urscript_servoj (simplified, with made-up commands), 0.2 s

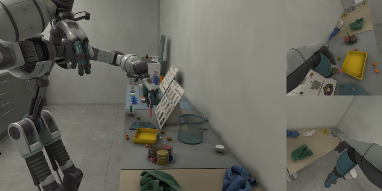R joints 126 81 -72 139 79 -114 90, 460 -386 1298, -1 0 -100, 75 -67 -1, 119, tips 21 -14 152, 30 130 154, 6 130 155. L joints 51 78 -44 132 61 -50 23, 544 276 988, 5 -3 -100, -84 53 -6, 2, tips 21 -41 153, 24 -71 155, 9 -55 79. Torso joints 507. Base. Camera 953 -1176 1417, -29 93 -24, 95 30 1
right: servoj([2.1954, 1.4157, -1.2614, 2.4264, 1.3857, -1.9979, 1.5674])
right: rq_move(0)
right: set_thumb([0.021, -0.014, 0.152])
right: set_index([0.030, 0.130, 0.154])
right: set_middle([0.006, 0.130, 0.155])
left: servoj([0.8981, 1.3673, -0.7752, 2.3028, 1.0560, -0.8743, 0.3965])
left: rq_move(251)
left: set_thumb([0.021, -0.041, 0.153])
left: set_index([0.024, -0.071, 0.155])
left: set_middle([0.009, -0.055, 0.079])
set_torso([0.507])
set_base([0.000, 0.000, 0.0000])

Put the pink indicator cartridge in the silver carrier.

right: servoj([2.1945, 1.4174, -1.2618, 2.4266, 1.3862, -1.9961, 1.5670])
left: servoj([0.9899, 1.2035, -0.7988, 2.2593, 1.0659, -0.9987, 0.3317])
left: rq_move(255)
left: set_thumb([0.022, -0.052, 0.150])
left: set_index([0.026, -0.060, 0.152])
left: set_middle([0.009, -0.055, 0.078])
set_base([0.000, 0.000, -0.0002])
